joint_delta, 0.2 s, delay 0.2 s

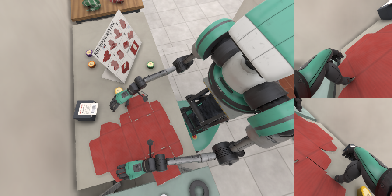R joints 18 18 -9 100 19 -43 2, 620 -204 814, 43 8 -90, 88 16 44, 76, tips 16 3 124, 21 94 125, 4 94 126, -12 95 122, -27 93 108. L joints 32 12 -19 83 8 -39 11, 689 144 815, 45 -7 -89, -88 15 -45, 75, tips 13 -4 125, 21 -94 125, 4 -94 126, -12 -95 122, -27 -92 108. Torso joints 230. Base. Camera 543 153 1639, -13 -39 -91, -93 38 -3

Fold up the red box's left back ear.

R498500500499500504499508t499493499i500500500m500500500r500500500l499502499 L497498500498496505502508t504509499i500500500m500500500r500500500l499497498 B395493452
